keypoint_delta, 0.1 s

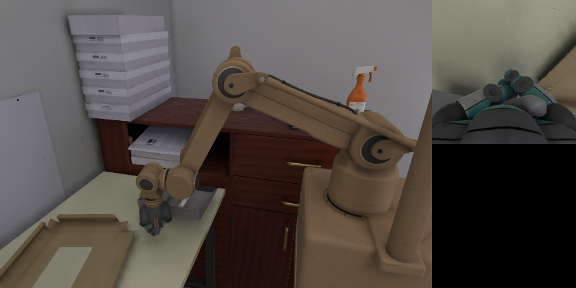R -204 651 778, -2 99 12, -96 -5 26, 4, tips 0 14 99, 10 6 120, -11 6 120. Camera 699, 0 40 92, 100 0 0

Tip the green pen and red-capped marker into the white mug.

R500476498497499505506499503t500508489i492496495m507496495
